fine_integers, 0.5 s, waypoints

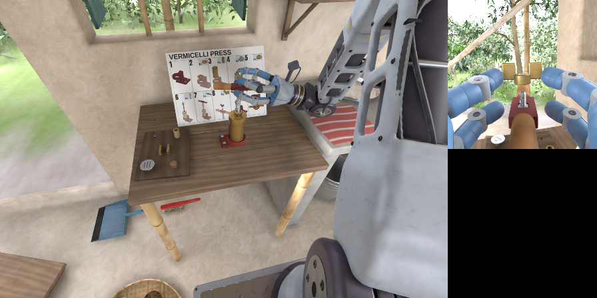R 809 15 299, 25 94 21, 97 -26 1, 34, tips 19 -25 147, 18 26 147, -18 30 147, -18 -27 147. Camera 309 173 568, 68 -15 -72, -21 -98 0
80893,1468,29907,-12107,-9406,-15139,3433,1854,-2474,14655,1842,2559,14674,-1842,3030,14686,-1842,-2701,14689

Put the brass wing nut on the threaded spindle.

80959,1706,29050,-12049,-9376,-15301,1919,1854,-2090,14542,1842,1972,14496,-1842,2970,14712,-1842,-2659,14712
